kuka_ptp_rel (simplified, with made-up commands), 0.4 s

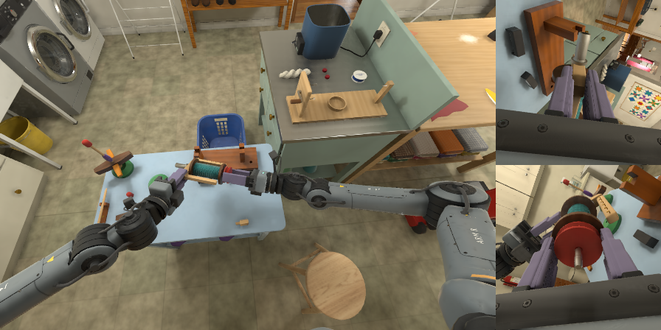R joints 48 50 -92 109 17 11 -73, 467 -8 990, 41 91 -4, 53 -27 -80, 55. L joints 51 64 -81 132 -7 -46 -9, 490 135 1010, 77 -38 -52, 48 -19 86, 17. Torso joints 694. Base. Camera 220 -14 1565, 42 -10 -90, -22 -97 0

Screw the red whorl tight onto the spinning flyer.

R: PTP_REL {A1 -5.46, A2 -0.05, A3 7.40, A4 0.28, A5 -4.62, A6 0.23, A7 45.71}
R: GRIP(49.2)
L: PTP_REL {A1 -12.01, A2 -2.25, A3 -5.28, A4 -3.59, A5 35.94, A6 12.57, A7 -27.90}
L: GRIP(0.3)
